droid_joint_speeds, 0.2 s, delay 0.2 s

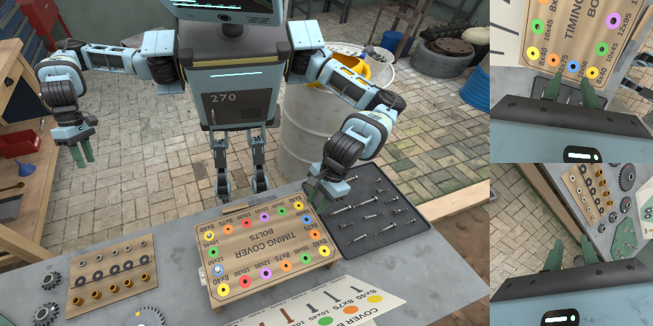R joints 100 110 -73 129 90 -71 120, 344 -498 267, 43 0 -90, 89 -16 42, 33. L joints 93 43 -68 99 -100 88 -19, 536 198 198, 15 -19 -97, -94 -32 -9, 36. Torso joints 463. Base. Camera 886 -35 838, -64 5 -77, 10 99 -2

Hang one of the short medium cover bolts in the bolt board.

[0.00, 0.00, 0.00, 0.00, 0.00, 0.00, 0.00, 0.70, 0.03, 0.35, -0.12, 0.01, -0.12, 0.28, -0.47, 0.67, 0.000, 0.000, 0.000, 0.00]
